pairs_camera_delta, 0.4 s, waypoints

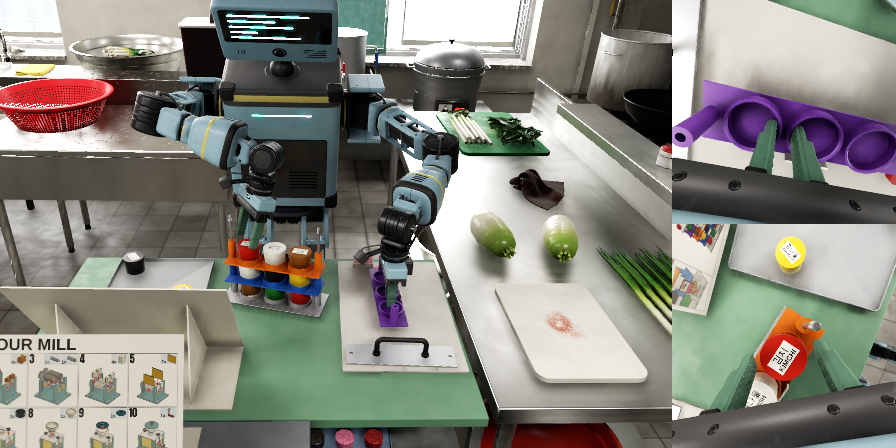R -219 32 1415, -27 90 33, -53 -43 73, 66. L 133 183 1411, -3 88 47, -7 -48 88, 18. Base. Camera 1733, 3 -88 -47

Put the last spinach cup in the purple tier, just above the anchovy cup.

R: position x=-50 y=-15 z=-7 rotation rx=+0.1 ry=-3.6 rz=-2.6 | L: position x=-43 y=-84 z=-15 rotation rx=+0.6 ry=-12.9 rz=-6.5 grip=-18 | base forward=+0 left=+0 turn_left=+0.0
